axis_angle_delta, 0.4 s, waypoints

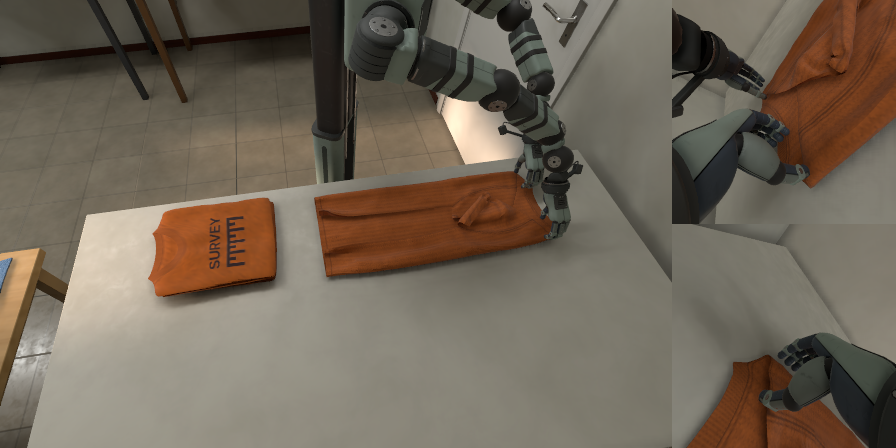R 618 -176 813, 1 0 -100, 52 -86 0, 50, tips 12 8 104, 19 70 106, 3 70 105, -11 70 102. L 525 -17 808, -1 -1 -100, -51 86 0, 48, tips 12 -9 105, 18 -70 106, 3 -70 105, -11 -70 102. Base. Camera 268 -911 1701, -21 50 -84, 93 37 -2

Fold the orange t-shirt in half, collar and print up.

right position: -0.1 0.1 0.0; gripper: 4.8; thumb: 0.1 0.1 0.1; index: 0.0 -0.1 -0.1; middle: 0.0 0.0 0.0; ring: 0.0 0.0 0.0
left position: -0.1 -0.1 -0.1; rotation: -0.06 0.12 0.99 0.2; gripper: 4.8; thumb: 0.0 0.0 0.0; index: 0.0 0.0 0.0; middle: 0.0 0.0 0.0; ring: 0.0 0.0 0.0
base: 0.0 0.0 0.0
